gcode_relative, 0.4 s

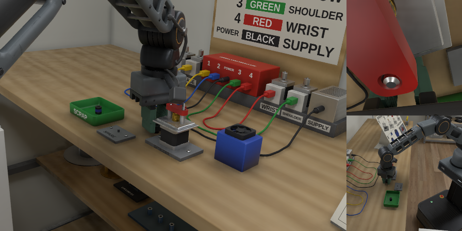R 639 -81 899, 1 1 -100, -67 74 0, 21. Camera -60 -227 1193, 92 15 -36, 18 -98 7

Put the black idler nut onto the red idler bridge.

G91 G1 X0.1 Y0.0 Z2.9 A0.0 B0.0 C1.0 S0.4
